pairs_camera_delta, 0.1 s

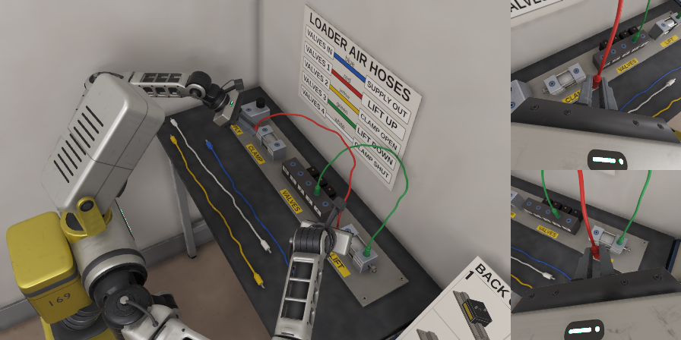R 193 151 1107, 40 3 92, 89 24 -39, 14. L -7 -124 1370, 72 53 44, -22 78 -58, 13. Base. Camera 1947, -1 -69 -73

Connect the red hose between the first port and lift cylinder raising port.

R: position x=+19 y=-11 z=+20 rotation rx=+8.3 ry=+3.6 rz=+2.3 grip=-13 | L: position x=+45 y=+26 z=-15 rotation rx=-4.5 ry=+2.5 rz=-7.5 grip=-13 | base forward=+0 left=+0 turn_left=+0.0
